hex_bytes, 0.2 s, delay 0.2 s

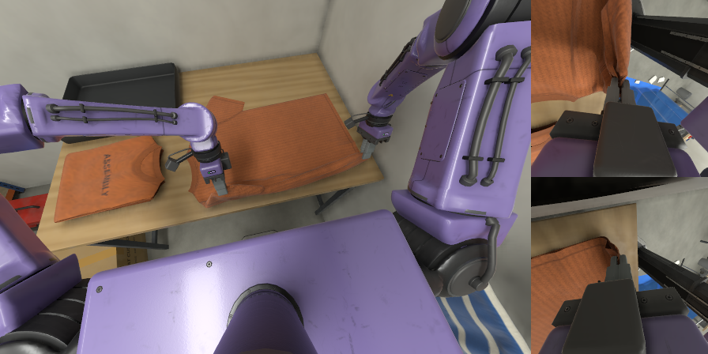R 362 554 335, 9 91 -39, 24 -41 -88, 3. L -129 496 181, 9 91 -39, 25 -40 -88, 7. Base. Head -12 66. Camera 1425, 0 91 41, 100 0 0

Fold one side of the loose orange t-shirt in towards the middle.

7F87697E573E80680CFEB7FD6C37BF7697FD7EDF14800800800800800
